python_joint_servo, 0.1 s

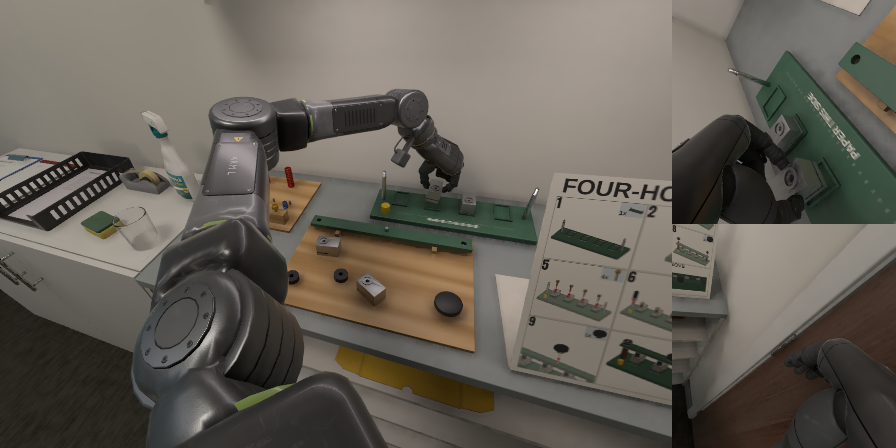R joints 119 82 -65 120 -85 102 -142, 348 -363 311, 0 0 -100, 100 0 0, 96, tips 15 -12 123, 21 106 124, 4 106 125, -13 107 122, -28 104 102. L joints 114 74 -115 79 109 -51 -55, 535 502 76, 17 29 -94, -68 73 10, 14, tips 16 -27 124, 17 -66 125, 6 -45 62, -11 -42 56, -22 -42 51. Torso joints 248. Base. Head 62 39. Camera 72 76 494, 31 69 -66, 88 -47 -7
right.servo_j([2.083, 1.436, -1.136, 2.100, -1.482, 1.777, -2.474])
right.gripper.move(0.096)
right.move_thumb(0.015, -0.012, 0.123)
right.move_index(0.021, 0.106, 0.124)
right.move_middle(0.004, 0.106, 0.125)
right.move_ring(-0.013, 0.107, 0.122)
right.move_little(-0.028, 0.104, 0.102)
left.servo_j([1.985, 1.284, -2.008, 1.382, 1.902, -0.886, -0.956])
left.gripper.move(0.014)
left.move_thumb(0.016, -0.027, 0.124)
left.move_index(0.017, -0.066, 0.125)
left.move_middle(0.006, -0.045, 0.062)
left.move_ring(-0.011, -0.042, 0.056)
left.move_little(-0.022, -0.042, 0.051)
torso.move(0.248)
base.move(0.000, 0.000, 0.000)
head.move(1.085, 0.684)

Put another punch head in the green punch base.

right.servo_j([2.083, 1.436, -1.135, 2.100, -1.481, 1.777, -2.475])
left.servo_j([1.942, 1.265, -2.004, 1.346, 1.922, -0.850, -0.989])
left.gripper.move(0.000)
left.move_thumb(0.017, -0.047, 0.118)
left.move_index(0.019, -0.046, 0.119)
left.move_ring(-0.010, -0.042, 0.056)
left.move_little(-0.021, -0.041, 0.052)
head.move(1.082, 0.683)
